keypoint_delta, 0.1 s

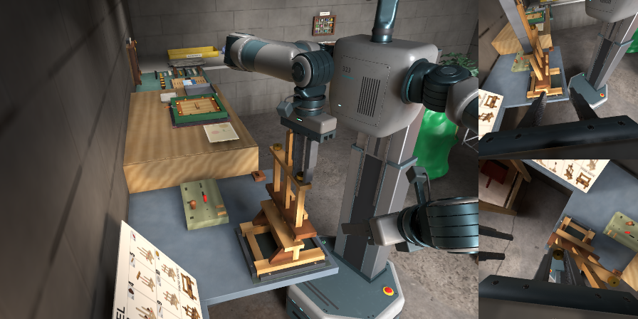R 145 433 664, -1 100 -1, -57 0 82, 26. L 259 491 537, -19 66 73, 97 0 26, 60. Base. Camera 759, -1 50 86, 100 3 0

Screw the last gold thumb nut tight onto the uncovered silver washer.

R501500500472500518525500483 L500500500 B500500500
